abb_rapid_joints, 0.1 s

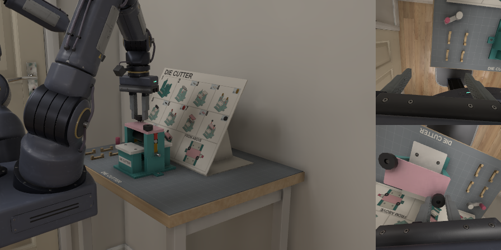R joints -35 33 -4 99 -18 59 -158, 417 -21 151, 1 0 -100, -34 94 -1, 27. L joints -23 6 -12 121 -21 59 17, 339 199 170, 0 -1 -100, -10 -99 1, 110. Torso joints 502. Base. Camera -352 -1029 422, 67 70 -23, 72 -69 1
T_ROB_R: MoveAbsJ [-34.6,33.3,-3.9,99.3,-18.1,59.0,-157.9], vmax, fine, tool0;
T_ROB_R: g_MoveTo 26.8;
T_ROB_L: MoveAbsJ [-22.7,5.6,-11.8,121.0,-21.2,59.2,16.8], vmax, fine, tool0;
T_ROB_L: g_MoveTo 109.6;
Set_torso [501.6];
Set_base [0.0,0.0,0.0];

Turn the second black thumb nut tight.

T_ROB_R: MoveAbsJ [-36.7,33.6,-6.6,99.2,-16.4,58.7,-146.7], vmax, fine, tool0;
T_ROB_R: g_MoveTo 18.7;
Set_base [0.0,-0.1,0.0];
